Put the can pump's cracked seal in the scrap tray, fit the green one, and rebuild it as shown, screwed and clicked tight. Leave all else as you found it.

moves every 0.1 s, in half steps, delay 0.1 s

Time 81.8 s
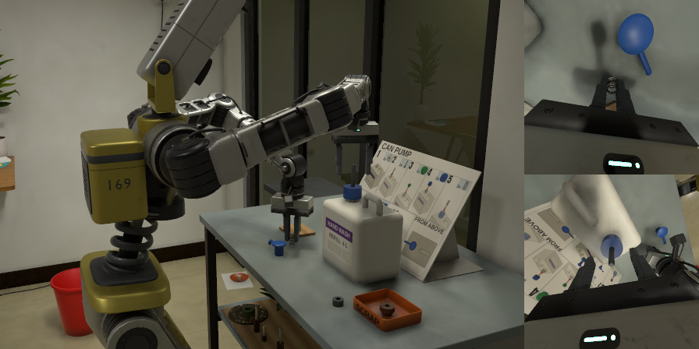C515 R561589600500600500400500499062e535539533 L523647629500600500408500539016e471559664

R492450470500492500500 L500454500
R488478448500486500500e517472438 L500422500
R482518430500482500500 L500402500e482450505
R478546420499478502500 L501394498e480444502
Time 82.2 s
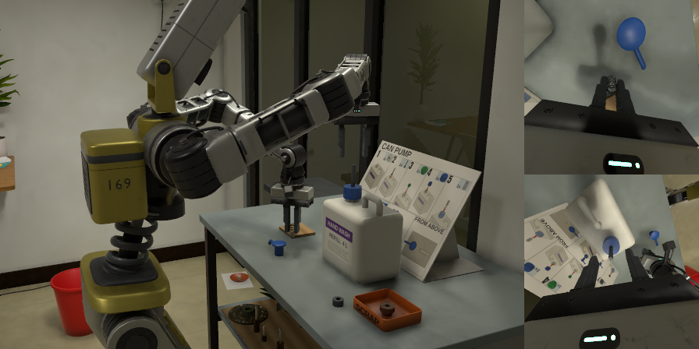C515 R559578594500600500400500492048e536532526 L523638629500600500408500539016e468554666

R477552416499476502500 L506392495
R477554418500478500500 L511394491
R477552418500478500500 L524398482
R477552418499476502500 L538406470
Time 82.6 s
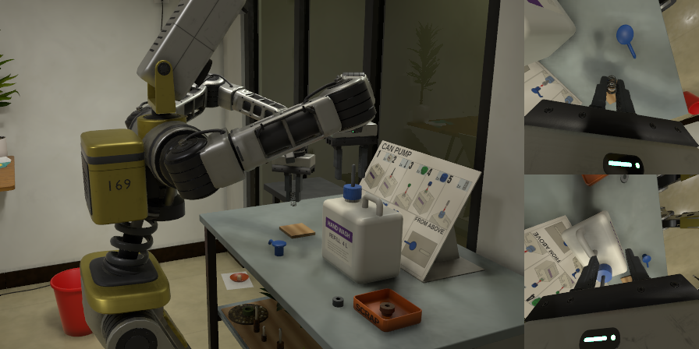C515 R554589576501600501403501476048e542534505 L525614628500600500408500539016e465543665

R479552418498476501500 L552416459
R478556420498476501500 L560424453
R479560425500476500500 L566430449e556464440
R481568432500474500500 L569434446
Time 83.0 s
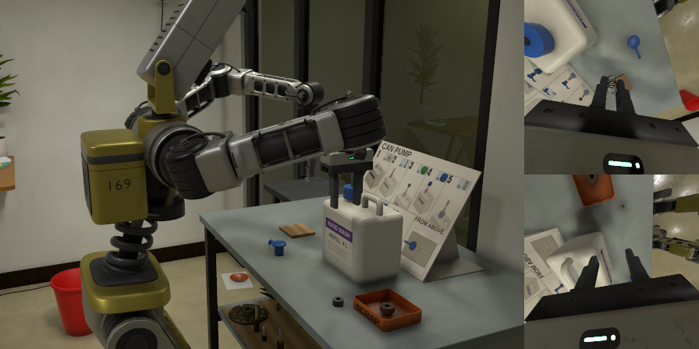C515 R549601558500600500409500459048e543539487 L535595620500600500408500539016e474536657

R483576438499470502500 L569436446
R486582450499468502500 L570438448
R489588461500468500500 L570438448
R492594472500466500500e501536490 L560458453
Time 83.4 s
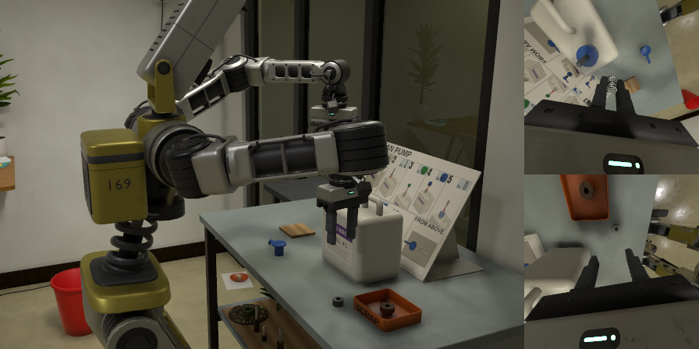C515 R546617545500600500420500439048e542548474 L550581608499600500408500539016e487530641

R495596482500466500500 L541494467
R498586491500470500500 L524516484
R499568498500476500500 L512514495
R500546500501484498500 L505506497
